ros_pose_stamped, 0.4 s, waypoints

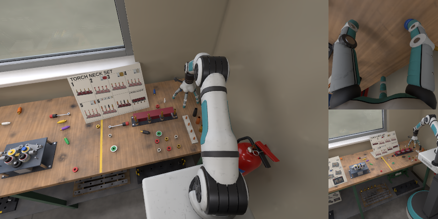R 702 -154 874, 1 1 -100, -16 -99 -1, 158, tips 0 -90 147, 86 -28 147, 53 73 147, -53 73 147, -86 -28 147. Base. Camera 16 169 1702, 59 -14 -80, -23 -97 0
pose: {position: {x: 0.7024, y: -0.1544, z: 0.8744}, orientation: {x: -0.997, y: 0.082, z: -0.002, w: 0.003}}
gripper: {position: 0.1581}
thumb: {thumb_x: 0.0000, thumb_y: -0.0902, thumb_z: 0.1468}
index: {index_x: 0.0858, index_y: -0.0282, index_z: 0.1467}
middle: {middle_x: 0.0526, middle_y: 0.0725, middle_z: 0.1469}
ring: {ring_x: -0.0532, ring_y: 0.0729, ring_z: 0.1466}
little: {little_x: -0.0858, little_y: -0.0278, little_z: 0.1466}
base: {forward: 0.0000, left: 0.0000, turn_left: 0.000}

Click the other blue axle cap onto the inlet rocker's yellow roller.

pose: {position: {x: 0.6723, y: -0.1537, z: 0.8737}, orientation: {x: -0.997, y: 0.082, z: 0.001, w: 0.003}}
thumb: {thumb_x: 0.0000, thumb_y: -0.0904, thumb_z: 0.1469}
index: {index_x: 0.0842, index_y: -0.0276, index_z: 0.1474}
middle: {middle_x: 0.0523, middle_y: 0.0724, middle_z: 0.1470}
ring: {ring_x: -0.0529, ring_y: 0.0723, ring_z: 0.1467}
little: {little_x: -0.0852, little_y: -0.0277, little_z: 0.1468}
base: {forward: 0.0000, left: 0.0001, turn_left: 0.000}
